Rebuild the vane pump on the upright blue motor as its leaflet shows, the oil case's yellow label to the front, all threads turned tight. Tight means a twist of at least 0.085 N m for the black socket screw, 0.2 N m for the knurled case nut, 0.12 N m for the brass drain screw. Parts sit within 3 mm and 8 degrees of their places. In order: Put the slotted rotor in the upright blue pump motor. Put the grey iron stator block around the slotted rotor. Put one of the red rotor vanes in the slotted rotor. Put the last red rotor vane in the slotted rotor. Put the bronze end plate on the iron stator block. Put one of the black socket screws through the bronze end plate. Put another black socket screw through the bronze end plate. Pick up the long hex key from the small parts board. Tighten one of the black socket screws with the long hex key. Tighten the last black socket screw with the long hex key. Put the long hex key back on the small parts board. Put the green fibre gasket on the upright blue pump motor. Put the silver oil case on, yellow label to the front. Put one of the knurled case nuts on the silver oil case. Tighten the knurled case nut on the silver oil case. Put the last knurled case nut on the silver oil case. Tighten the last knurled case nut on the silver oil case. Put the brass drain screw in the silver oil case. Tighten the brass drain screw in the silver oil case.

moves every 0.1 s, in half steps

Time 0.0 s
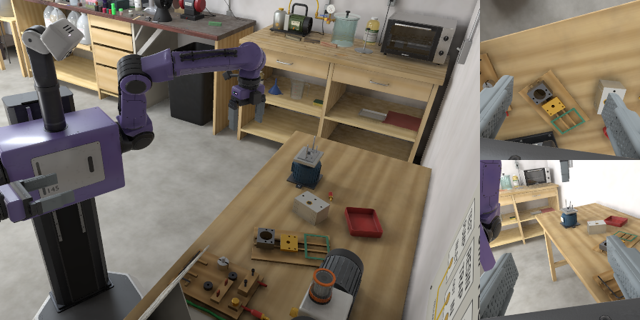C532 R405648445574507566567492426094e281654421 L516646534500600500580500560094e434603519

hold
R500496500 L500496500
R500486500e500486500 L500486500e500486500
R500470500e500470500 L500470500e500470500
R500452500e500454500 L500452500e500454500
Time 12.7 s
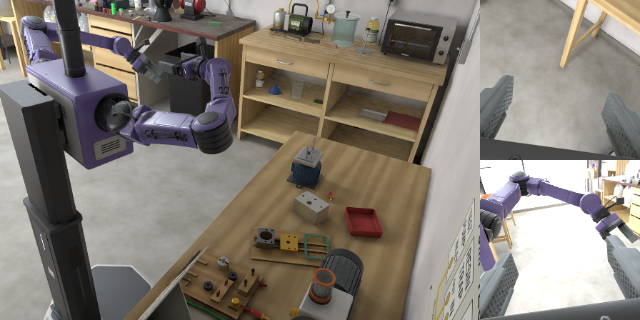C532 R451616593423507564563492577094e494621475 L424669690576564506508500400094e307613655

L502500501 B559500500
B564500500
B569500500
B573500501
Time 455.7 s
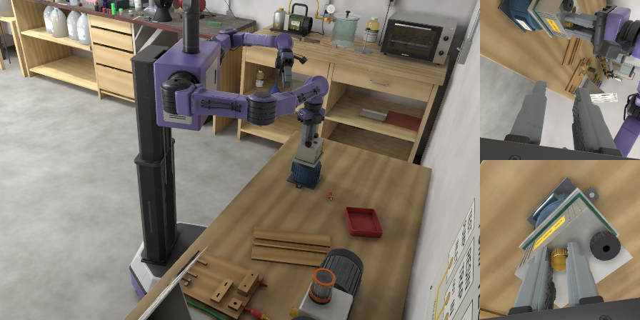C532 R582690594500600499592500539018e527630531 L564654647505557418505418443030e499636747

R502500499502624499500
R500500500500628497500
R500500500500628500500
R500500500500628500500
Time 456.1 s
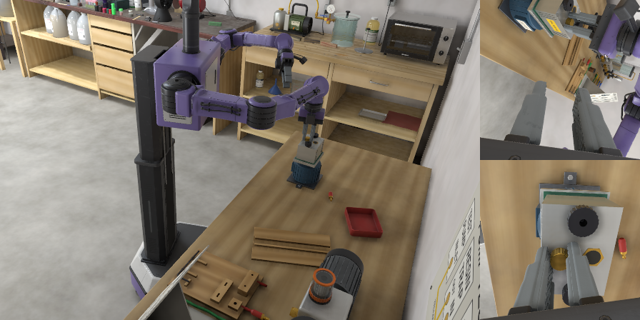C532 R582690594500600499594500465018e527633530 L564654647505557418505418443030e499636747

R499502498500630500500
R499502498500630497500e500530500
R499502498500630497500
R498502501500628500500
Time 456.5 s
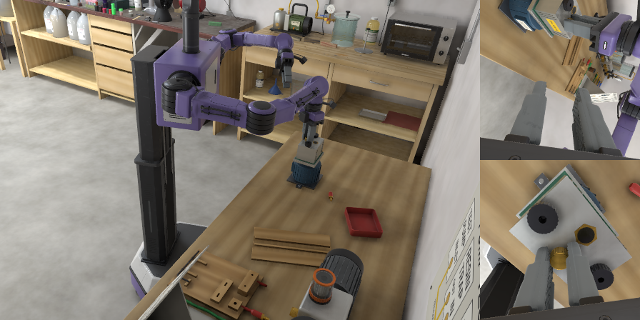C532 R582690593501600499543499410019e527637530 L563654647505557418505418443030e499636747

R498502501500628500500
R500502500500628500500
R500502500500630500500
R500502500502626499500
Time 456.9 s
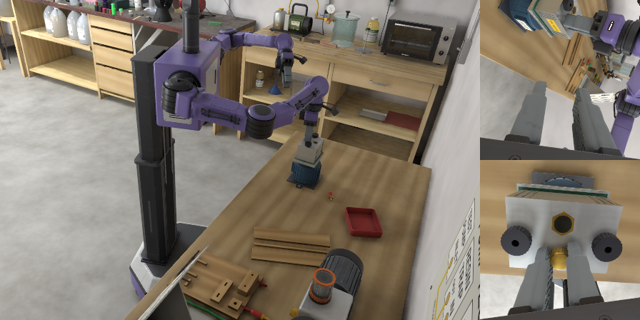C532 R582690593500600499468499405018e527641531 L563654647505557418505418443030e499636747

R500502500500614500500
R498502501500598500500e498526504
R500500500500582500500
R500500500500568500500
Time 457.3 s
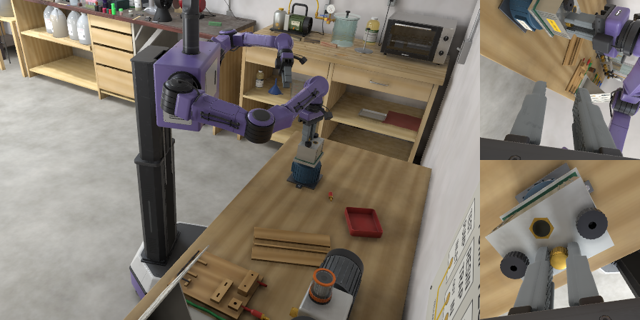C532 R582690593500600499422500438018e526645531 L563654647505557418505418443030e499636747

R500500500500558500500
R500500500500548500500
R498500501500532500500
R498500501500518500500
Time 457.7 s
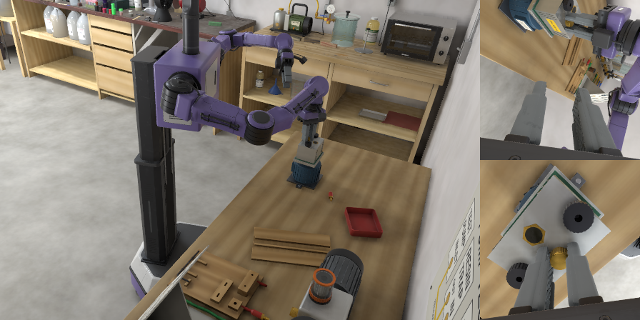C532 R582690593500600499409500459018e526647532 L563654647505557418505418443030e499636747

hold
R500500500500502500500
hold
R500500500500500500510
hold
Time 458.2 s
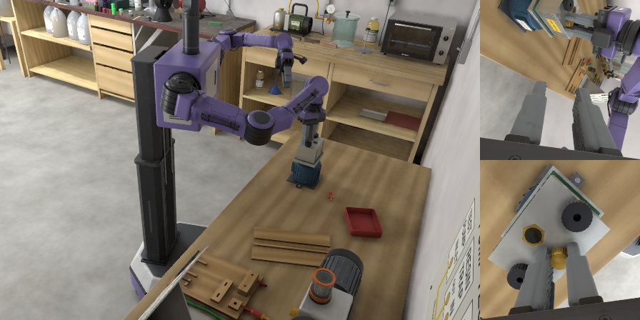C532 R582690593500600499408500462018e526647532 L563654647505557418505418443030e499636747

hold
hold
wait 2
R500484500
R499466498499498498500
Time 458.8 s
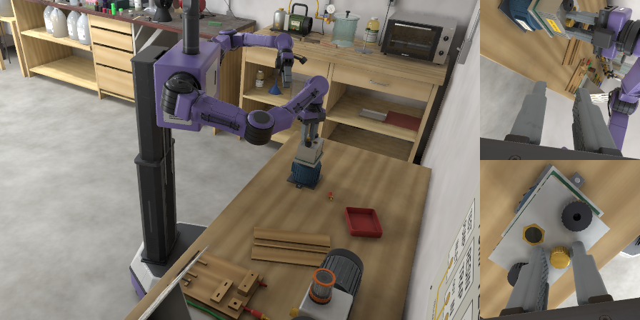C532 R582689594500600499408500462028e526647532 L564654647505557418505418443030e499636747

R497446490495484494500
R492440481489466491500
R487446469483444486500
R486462462479432481500
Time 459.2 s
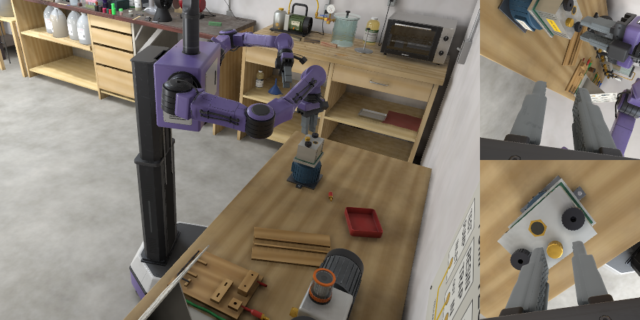C532 R580679590507600493418502442028e526640529 L564654647505557418505418443030e499636747

R485474460478424477500
R487480459479422475522
R486482462481422474500e467488436
R487482466484426474500e463498434
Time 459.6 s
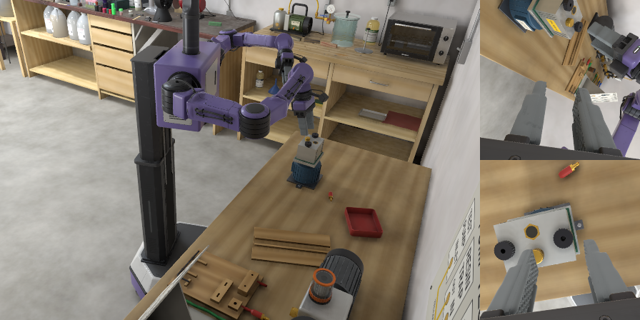C532 R578675583527596489454503411050e522635519 L564654647505557418505418443030e499636747

R488484471488434476500
R491484476493444480500
R492488481496454483500
R491490484497456484500
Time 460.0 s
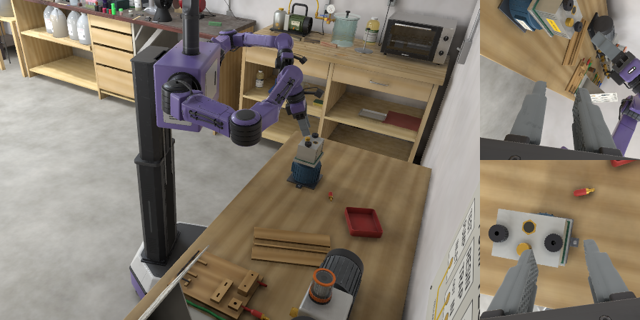C532 R576673579541591497487502401050e515636509 L563654647505557418505418443030e499637747

R490488482499450480500
R489484478502438475500
R484480474504428471500
R482480473508424469500
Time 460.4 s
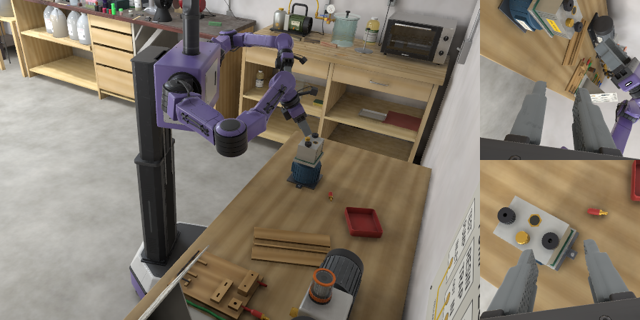C532 R574670576552584515525502403050e504639498 L564654647505557418505418443030e499637747

R478478474511422470500
R478478477515424472500
R479480478515430474500
R482484481513438478500
